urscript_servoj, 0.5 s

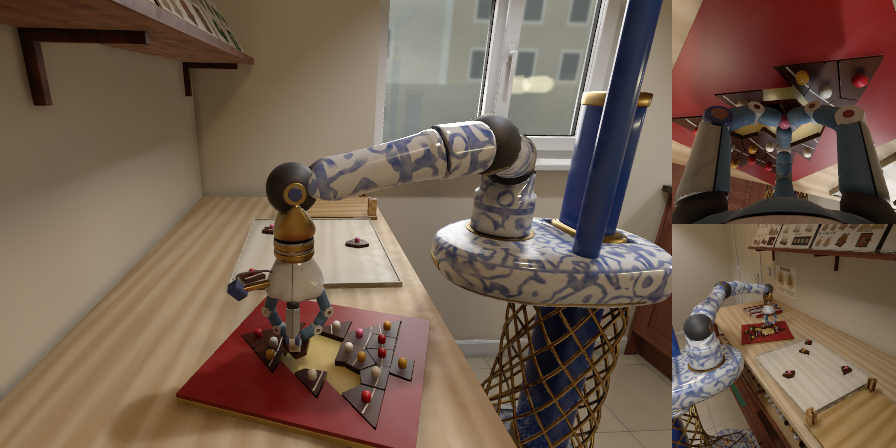R joints -63 75 -66 60 65 78 102, 548 359 50, -1 1 -100, -6 -100 -1, 9, tips 0 -12 132, 12 6 132, -11 6 131. Torso joints 581. Base. Camera 525 908 435, -6 -95 -32, -100 6 2
servoj([-1.0919, 1.3045, -1.1458, 1.0473, 1.1297, 1.3690, 1.7805])
rq_move(238)
set_thumb([0.000, -0.012, 0.132])
set_index([0.012, 0.006, 0.132])
set_middle([-0.011, 0.006, 0.131])
set_torso([0.581])
set_base([0.000, 0.000, 0.0000])

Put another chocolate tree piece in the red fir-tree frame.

servoj([-1.1109, 1.3089, -1.1411, 1.0850, 1.1428, 1.3188, 1.7643])
rq_move(255)
set_thumb([0.000, -0.009, 0.130])
set_index([0.007, 0.004, 0.129])
set_middle([-0.008, 0.003, 0.129])
set_base([0.000, 0.000, -0.0001])
